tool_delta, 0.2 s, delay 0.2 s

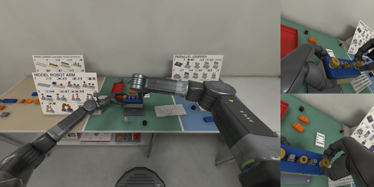R 10 479 452, -1 100 0, 33 0 94, 17, tips 13 28 125, 24 59 126, 6 61 125, -10 40 63, -21 39 56. L -103 518 453, 94 34 -1, -1 0 -100, 53, tips 15 -13 124, 24 -81 125, 6 -81 125, -10 -42 56, -22 -42 51. Base. Head 0 45. Camera 1471, 0 71 71, 100 0 0

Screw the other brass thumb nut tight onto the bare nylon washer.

R501499499499499549498t500499500i500501500m500501500r500500500l500500500 L500500499500500500485t501485498i499507499m500507499r500500500l501501501 B500500500 E500500
